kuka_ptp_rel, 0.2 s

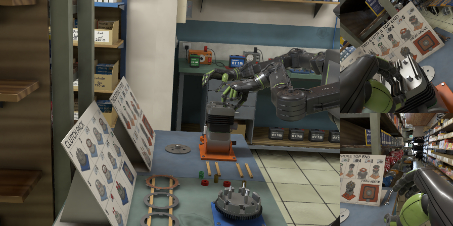R joints 58 84 -72 108 -165 0 -74, 539 -322 215, 48 62 -62, 86 -17 49, 47, tips 15 16 124, 21 78 126, 4 78 126, -13 78 122, -28 80 109. L joints 77 18 -79 117 23 -103 85, 491 -5 203, 35 1 -94, -94 -1 -35, 23, tips 15 -29 123, 25 -68 126, 5 -65 124, -10 -43 55, -22 -42 50. Torso joints 462. Base. Camera 733 1591 611, 0 -96 -27, -100 -1 5

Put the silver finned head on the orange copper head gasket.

R: PTP_REL {A1 0.04, A2 -0.03, A3 -0.05, A4 -0.04, A5 0.00, A6 -0.01, A7 0.00}
R: GRIP(46.8)
L: PTP_REL {A1 -0.18, A2 0.02, A3 -0.16, A4 0.01, A5 -0.21, A6 0.08, A7 0.09}
L: GRIP(10.3)
L: SET_thumb({thumb_x -3.3, thumb_y 27.8, thumb_z 11.0})
L: SET_index({index_x 2.5, index_y -16.6, index_z 5.7})
L: SET_middle({middle_x 0.3, middle_y -14.4, middle_z 6.0})
